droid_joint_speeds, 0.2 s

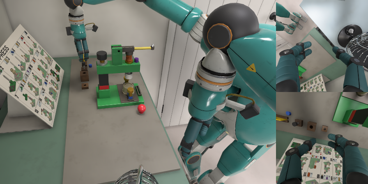R joints 133 78 -112 71 116 -85 -83, 583 -404 175, 0 0 -100, -12 99 0, 31, tips 0 -25 146, 12 24 147, -12 24 147. L joints 110 74 -47 107 110 -115 -79, 446 223 269, 0 0 -100, 81 58 0, 56, tips 0 37 145, 12 -36 146, -12 -36 147. Torso joints 398. Base. Camera 674 430 599, -33 -72 -61, -92 38 5

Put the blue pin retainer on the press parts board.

[-0.20, 0.38, -0.12, -0.07, -0.04, 0.17, -0.49, 0.75, 0.000, 0.000, 0.000, 0.000, 0.000, 0.000, 0.000, 0.000, 0.000, 0.00, 0.00, 0.00, 0.00, 0.00, 0.00, 0.00, 0.55, 0.000, 0.000, 0.000, 0.000, 0.000, 0.000, 0.000, 0.000, 0.000, 0.000, 0.000, 0.000, 0.00]
